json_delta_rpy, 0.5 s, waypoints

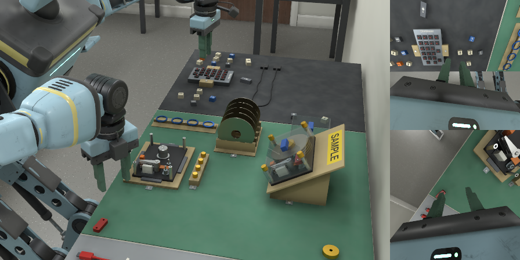R 383 -240 82, 0 1 -100, 61 79 1, 50. L 446 377 132, 0 0 -100, -23 -97 0, 22. Base. Camera 774 -1112 765, -20 84 -51, 97 23 0

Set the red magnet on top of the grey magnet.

{"right": {"position": {"x": -16.3, "y": -60.9, "z": -43.9}, "rotation": {"roll": -0.8, "pitch": 0.3, "yaw": 27.0}}, "left": {"position": {"x": 0.2, "y": 0.0, "z": -0.1}, "rotation": {"roll": 0.1, "pitch": 0.0, "yaw": 0.0}}, "base": {"forward": 0.0, "left": -0.1, "turn_left": 0.0}}
